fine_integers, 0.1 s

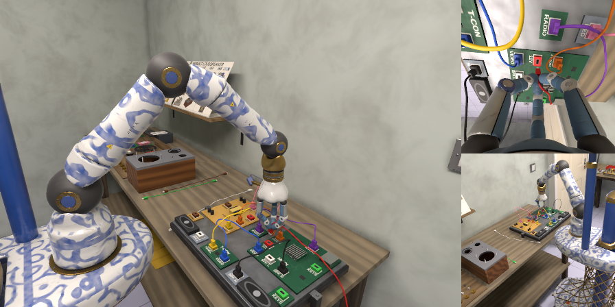R 531 -178 131, 3 -5 -100, 91 -41 4, 2, tips 0 -8 147, 8 6 147, -7 4 146. Base. Camera 17 -637 588, 57 75 -33, 80 -60 2
53102,-17780,13085,25920,16713,-95,153,0,-845,14697,787,573,14668,-721,373,14630,0,0,0

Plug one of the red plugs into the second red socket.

53072,-17559,12661,25921,16715,-94,0,0,-710,14653,537,246,14497,-592,314,14601,-5,-3,0
